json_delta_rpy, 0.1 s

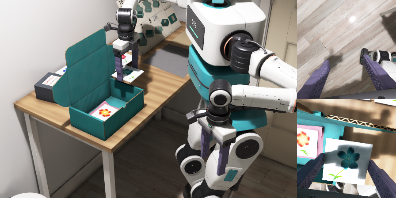R 364 -200 140, -1 0 -100, -71 -71 1, 99. L 209 440 174, 0 0 -100, 26 -97 0, 78. Base. Camera 615 1375 1106, -17 -80 -57, -98 21 0

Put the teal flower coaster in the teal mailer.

{"right": {"position": {"x": 13.6, "y": 13.6, "z": 0.2}, "grip": 0.69}}
